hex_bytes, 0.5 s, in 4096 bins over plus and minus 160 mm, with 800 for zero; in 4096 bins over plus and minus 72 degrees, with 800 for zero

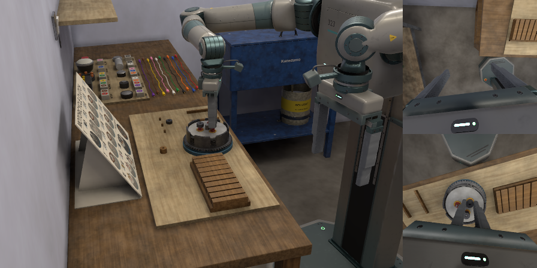R 26 643 1314, 0 100 0, -15 0 -99, 23. L 276 472 766, 0 100 0, -41 0 91, 128. Base. Camera 1552, -1 46 89, 100 2 0

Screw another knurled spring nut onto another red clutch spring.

8037FA7FE7FF7FEB1DFFC800800800800800800000800800800
